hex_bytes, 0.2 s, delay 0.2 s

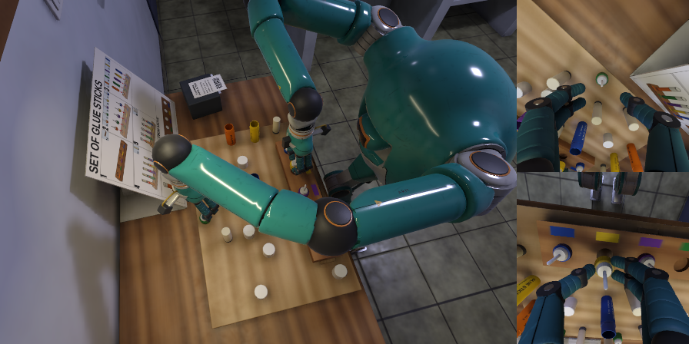R 96 701 424, 0 100 -1, 39 -1 -92, 22, tips 0 -19 145, 12 19 146, -12 20 146. L -162 666 279, -1 100 0, -79 -1 61, 49, tips 0 34 146, 12 -33 147, -12 -32 147. Base. Camera 780, -1 87 49, 100 1 0

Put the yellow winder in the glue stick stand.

7FB801812800800800F1D8008008008008008008008008008008008008008008009CA800800800800800800800800800800800800
